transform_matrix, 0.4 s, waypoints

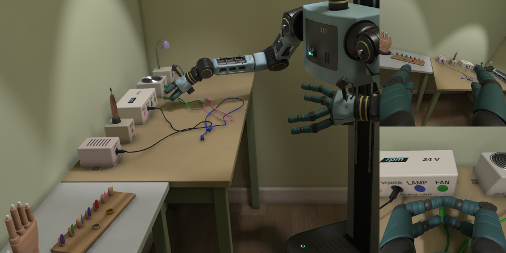R 531 -589 849, 75 -39 -53, -46 -89 0, 0, tips 19 -4 110, 19 7 111, -19 9 110, -19 -11 109. L 386 366 1071, 71 -70 -7, -65 -69 32, 112, tips 19 66 131, 19 -66 131, -19 -66 131, -19 66 131. Base. Camera 943 1416 1528, -23 -90 -38, -95 28 -11
right matrix: 0.469 -0.459 0.754 0.531 -0.247 -0.888 -0.387 -0.589 0.848 -0.005 -0.530 0.849; gripper: 0.000; thumb: 0.019 -0.004 0.110; index: 0.019 0.007 0.111; middle: -0.019 0.009 0.110; ring: -0.019 -0.011 0.109
left matrix: 0.274 -0.649 0.710 0.386 0.180 -0.690 -0.701 0.366 0.945 0.319 -0.072 1.071; gripper: 0.112; thumb: 0.019 0.066 0.131; index: 0.019 -0.066 0.131; middle: -0.019 -0.066 0.131; ring: -0.019 0.066 0.131
base: 0.000 0.000 0.000

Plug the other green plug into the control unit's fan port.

right matrix: 0.468 -0.465 0.752 0.532 -0.249 -0.886 -0.392 -0.590 0.848 -0.003 -0.530 0.847; gripper: 0.001; thumb: 0.019 0.001 0.106; index: 0.019 -0.002 0.105; middle: -0.019 0.002 0.105; ring: -0.019 -0.004 0.105
left matrix: 0.273 -0.650 0.709 0.385 0.181 -0.690 -0.701 0.366 0.945 0.320 -0.071 1.072
base: 0.000 0.000 0.001
